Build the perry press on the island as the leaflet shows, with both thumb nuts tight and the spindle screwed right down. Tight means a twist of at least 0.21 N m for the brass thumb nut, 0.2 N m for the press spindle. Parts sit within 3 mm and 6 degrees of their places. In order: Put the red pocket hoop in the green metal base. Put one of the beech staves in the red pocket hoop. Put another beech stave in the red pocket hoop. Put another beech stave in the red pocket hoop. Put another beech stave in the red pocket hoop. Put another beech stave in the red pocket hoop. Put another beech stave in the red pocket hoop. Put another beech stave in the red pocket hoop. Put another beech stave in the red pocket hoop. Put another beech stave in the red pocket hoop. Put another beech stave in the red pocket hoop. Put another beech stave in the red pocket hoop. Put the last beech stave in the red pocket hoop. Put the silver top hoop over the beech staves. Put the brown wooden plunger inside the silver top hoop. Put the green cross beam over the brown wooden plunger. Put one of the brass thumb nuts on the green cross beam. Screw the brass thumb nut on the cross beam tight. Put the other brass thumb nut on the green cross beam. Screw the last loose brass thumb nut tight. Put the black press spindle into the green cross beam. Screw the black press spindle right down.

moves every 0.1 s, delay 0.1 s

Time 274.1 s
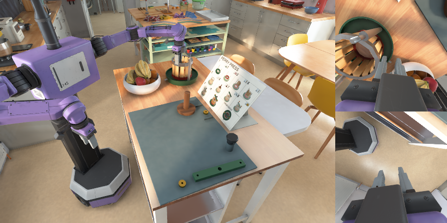C540 R409661389504600507586500449038e329589358 L514645557500600501442500418024e438601588

L508500430
L508500430
L509500430499502500500
L509500431
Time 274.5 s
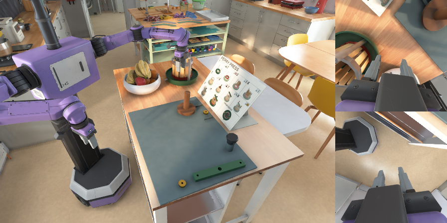C540 R409661389504600506586500449038e329589358 L517645533499600501441500419053e447598577

L509500431500502499500
L508499431500502499500e521493450
L508499431e519495446
L508499431499502499500e517498443
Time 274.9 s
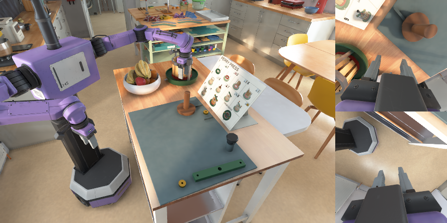C540 R409661389504600507586500449038e329589358 L520645510499600501439501421053e455594562

L508500436e512499445
L507501445499502499500e509501449
L505506462
L503512478
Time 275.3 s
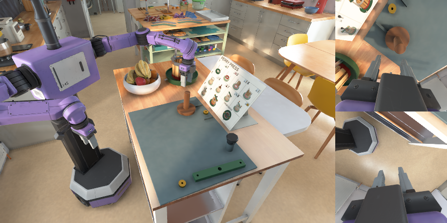C540 R409661389504600507586500449038e329589358 L523645488499600501438500422053e460594543

L502513491
L502510498
L501505500500500500500
hold
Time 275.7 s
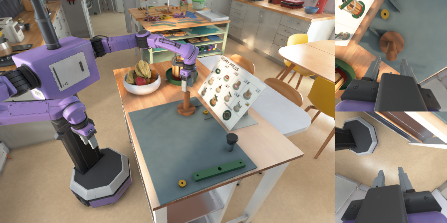C540 R409661389504600507586500449038e329589358 L523649482500600500437500422053e460595537

hold
hold
hold
L500505500
